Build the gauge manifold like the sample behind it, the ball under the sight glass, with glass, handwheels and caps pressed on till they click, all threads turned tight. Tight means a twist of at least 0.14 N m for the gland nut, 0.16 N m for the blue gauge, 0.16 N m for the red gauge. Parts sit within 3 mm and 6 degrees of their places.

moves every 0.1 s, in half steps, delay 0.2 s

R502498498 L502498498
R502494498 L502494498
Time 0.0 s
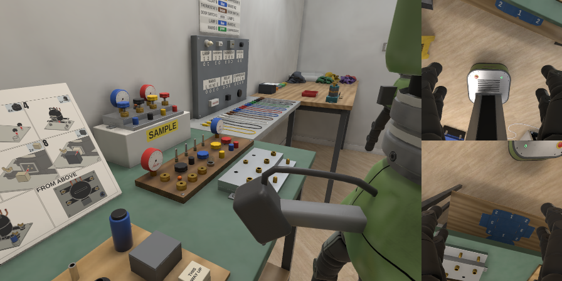C520 R586548351500600500478500403126t518426647i518574647m482574647r482426647e635513298 L524548271500600500523500597126t518574647i518426647m482426647r482574647e583501223

R502480498e500484500 L502482498e498482500
R502464496e500466500 L502464496e498466500
R500448496e498452502 L500448496e498454500
R502444496e498452502 L502444496e498450502
R502446498e498452502 L502448498e498450502
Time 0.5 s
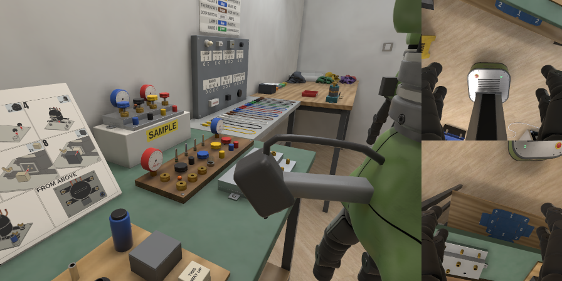C520 R586543351500600500478500403126t518426647i518574647m482574647r482426647e635509298 L524543271500600500523500597126t518574647i518426647m482426647r482574647e583497223

R502452498e498454502 L502452498e498452500
R500454498e498454502 L500454498e498454500
R500456498e500454500 L500456498e500456500
R502466498e500462500 L502466496e500462500
R502482496e500482500 Le502478498
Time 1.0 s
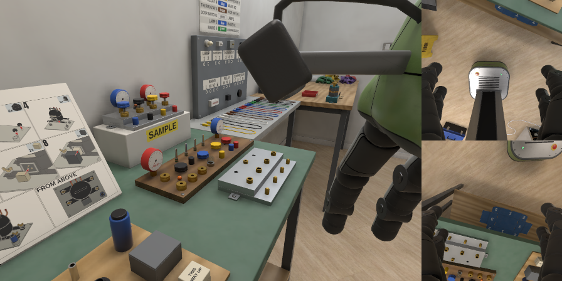C520 R586530351500600500478500403126t518426647i518574647m482574647r482426647e635496298 L524530271500600500523500597126t518574647i518426647m482426647r482574647e583485223

Re500494498
hold
hold
hold
hold
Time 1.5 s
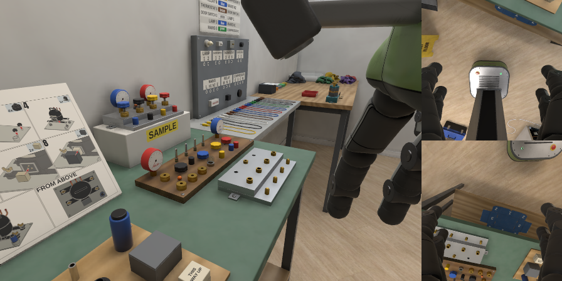C520 R586527351500600500478500403126t518426647i518574647m482574647r482426647e635491298 L524527271500600500523500597126t518574647i518426647m482426647r482574647e583479223

B503498498
B510493493
L500498500 B518487487
B526482481
B534476476
B540471471
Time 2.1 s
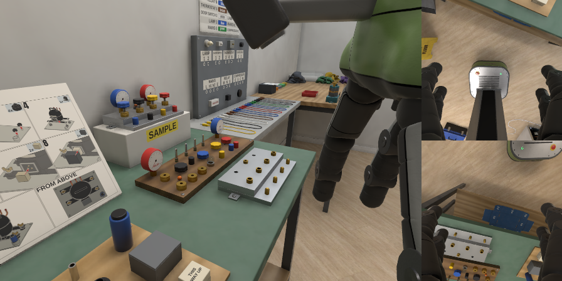C520 R586526355500600500475500403126t518426647i518574647m482574647r482426647e633491301 L522526277500600501525500597126t518574647i518426647m482426647r482574647e580479228

R498502506 B545467467
B549465463
B553462461
B555460459
B557458458
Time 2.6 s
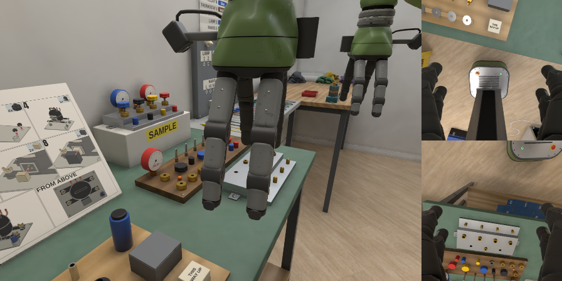C520 R581527384500600500464500407126t518426647i518574647m482574647r482426647e624491322 L509527313500600500536500593126t518574647i518426647m482426647r482574647e563479255

B556458458
B556459459
B553461461
B550464463
B546467466
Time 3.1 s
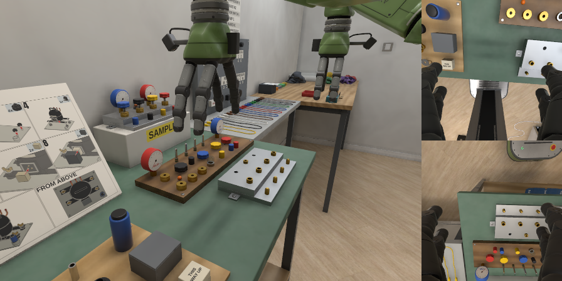C520 R582527421500600499451500413126t518426647i518574647m482574647r482426647e615491353 L500527362500600500549500587126t518574647i518426647m482426647r482574647e545479295

B541471470
B534476475
B527480480
B520486486
B513491491
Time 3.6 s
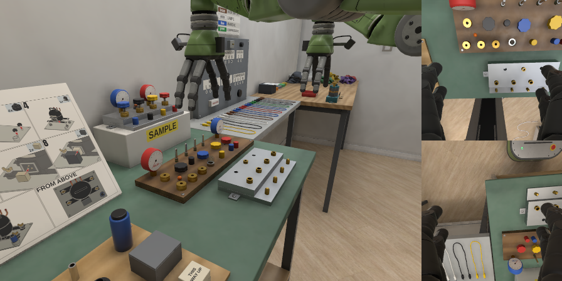C520 R586527448500600499442499419126t518426647i518574647m482574647r482426647e611491378 L498527398500600500558500581126t518574647i518426647m482426647r482574647e535479328

hold
hold
hold
hold
hold
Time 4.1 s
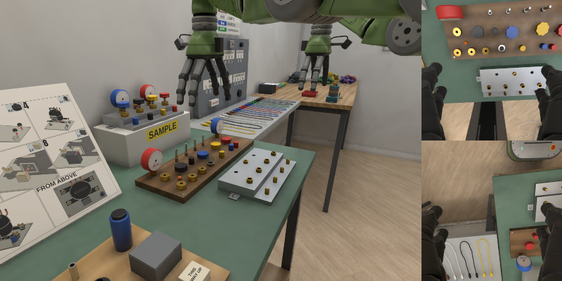C520 R587527453500600500440500420126t518426647i518574647m482574647r482426647e611491384 L498527405500600500560500580126t518574647i518426647m482426647r482574647e533479337

hold
hold
hold
hold
hold
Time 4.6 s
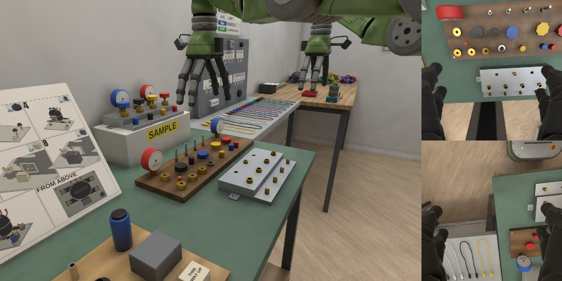C520 R587527453500600499440500420126t518426647i518574647m482574647r482426647e610491385 L498527405500600500560500580126t518574647i518426647m482426647r482574647e533479337

R481490491502500502500t500501500i500499500m500499500r500501500 L497498490
R455484489504500502500t500507500i500494500m500494500r500506500 L491498485
R423486485504500504500t500512500i500488500m500488500r500512500 L483500477
R403496480504500506500t500511500i500489500m500489500r500511500 L476498466
R391504477505500508500t500508499i500490499m500490499r500510499 L467500454
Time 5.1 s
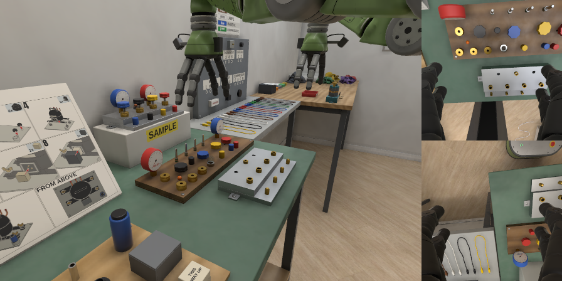C520 R581525452499600501440500420122t518431647i518569647m482569647r482431647e610491385 L497527403500600500560500580126t518574647i518426647m482426647r482574647e533480337

R389506475505500508500t500506500i500489500m500489500r500511500e469524516 L459498445
R389506475505500508500t500505500i500489500m500489500r500511500e465512514 L456500435
R389506475505498508500t500506500i500488500m500488500r500512500e463504512 L452498429
R389510475505498510500t500507500i500489500m500489500r500511500e461504510 L447498425
R391516473505500510500t500508500i500489500m500489500r500512500e478502507 L443498422e486508467
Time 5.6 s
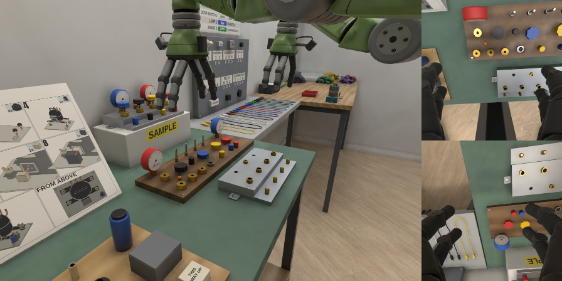C520 R553527447494600505440500420091t518444647i518551647m482551647r482449647e603495388 L487527390500600500560500580126t518574647i518426647m482426647r482574647e531480329

R394528471507500510500t500508500i500488500m500488500r500512500e482502501 L441500420e484510469
R396536467507500510500t500509500i500488500m500488500r500512500e484504497 L439500416e484506469
R400542466505500508500t500509500i500488500m500488500r500512500e484502497 L439500416e482508471
R404546466505500508500t500509500i500488500m500488500r500512500e482500497 L441500416e480508473
R406550466505500508500t500512500i500487500m500487500r500513500 L441500418
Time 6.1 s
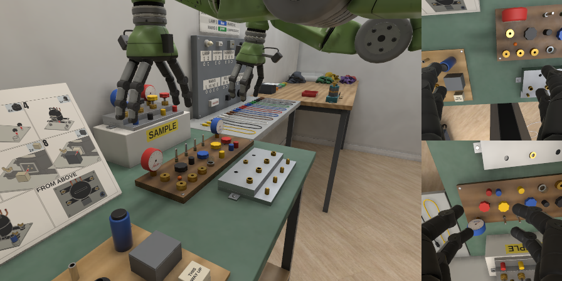C520 R526533440487599510441500420060t518457647i518534647m482534647r482467647e594495389 L472527370500600500560500580126t518574647i518426647m482426647r482574647e528482320

R404552464505500510500t500512500i500493500m500493500r500506500 L443498420
R404552464507500510500t500512500i500494500m500494500r500506500 L445498424
R406552466507500510500t500512500 L448498429
R406550466505500510500t500511497i500482494m500482494r500519494 L454498435
R408550466505500510500t500502500i500498500m500498500r500501500 L461498444
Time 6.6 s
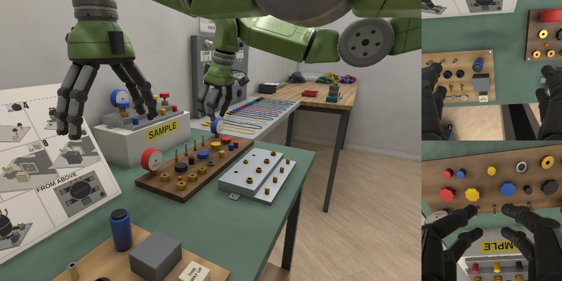C520 R501546431481597515441501420029t518475647i518520647m482520647r482480647e583497388 L457527350500600500560500580126t518574647i518426647m482426647r482574647e523482313

R408550466505498510500t500504499i500495498m500495498r500505498 L467498452
R414550469505498510500t500500501i500507502m500507502r500493502 L474498460
R429544476505500508500r500495501 L482498473
R453536483504500506500 L491500483
R477520491 L498498492
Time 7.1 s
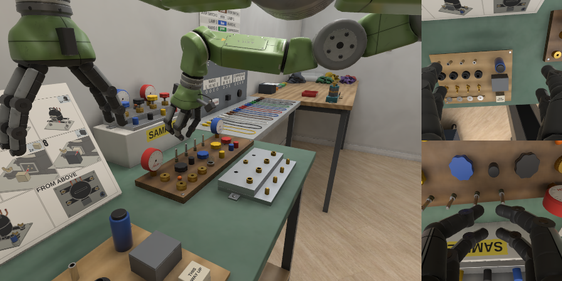C520 R477559423475595519441501419016t518483646i518514645m482514645r482486645e568498388 L447527337500600500560500580126t518574647i518426647m482426647r482574647e518481309

L502496498
hold
R506498502500500502500
hold
hold
